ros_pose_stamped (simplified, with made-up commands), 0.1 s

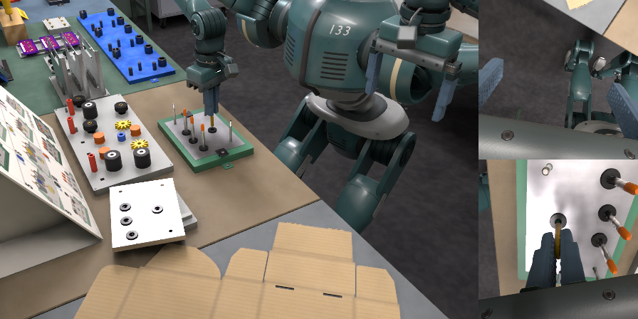R 330 -132 84, 0 0 -100, 100 9 0, 6. L 308 319 284, 0 0 -100, 0 -100 0, 110. Base. Camera 970 606 657, -57 -57 -60, -71 70 0
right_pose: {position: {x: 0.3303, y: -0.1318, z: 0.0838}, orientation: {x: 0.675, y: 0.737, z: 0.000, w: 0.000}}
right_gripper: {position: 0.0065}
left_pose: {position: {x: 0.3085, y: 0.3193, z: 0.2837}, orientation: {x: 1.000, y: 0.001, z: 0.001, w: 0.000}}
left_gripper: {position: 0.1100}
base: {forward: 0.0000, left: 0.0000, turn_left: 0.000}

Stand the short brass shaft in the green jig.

right_pose: {position: {x: 0.3303, y: -0.1318, z: 0.0689}, orientation: {x: 0.675, y: 0.737, z: 0.000, w: 0.001}}
right_gripper: {position: 0.0005}
left_pose: {position: {x: 0.3085, y: 0.3192, z: 0.2835}, orientation: {x: 1.000, y: 0.001, z: 0.001, w: 0.000}}
base: {forward: -0.0001, left: 0.0000, turn_left: 0.000}
